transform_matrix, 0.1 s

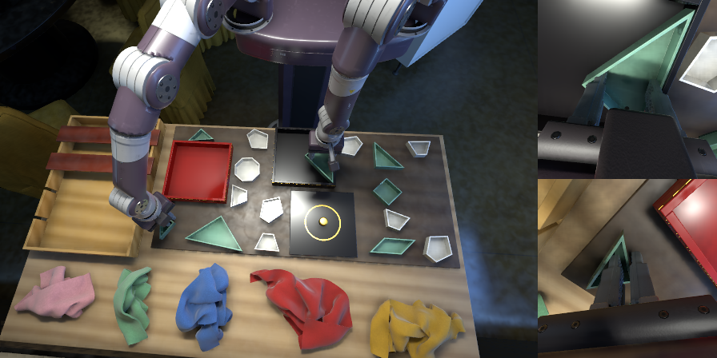R 520 -420 838, -1 0 -100, -83 55 1, 13. L 293 35 841, 0 1 -100, 0 100 1, 51. Base. Camera 667 -79 1645, -34 -5 -94, -7 100 -3
right matrix: -0.553 -0.833 -0.007 0.520 -0.833 0.553 0.004 -0.420 0.001 0.008 -1.000 0.838; gripper: 0.013
left matrix: -1.000 0.002 -0.004 0.293 0.002 1.000 0.005 0.035 0.004 0.005 -1.000 0.841; gripper: 0.051
base: 0.000 0.000 0.000

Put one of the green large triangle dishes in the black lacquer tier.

right matrix: -0.553 -0.833 0.001 0.520 -0.833 0.553 0.006 -0.421 -0.005 0.003 -1.000 0.831; gripper: 0.000
left matrix: -1.000 0.002 -0.004 0.293 0.002 1.000 -0.002 0.035 0.004 -0.002 -1.000 0.838; gripper: 0.041
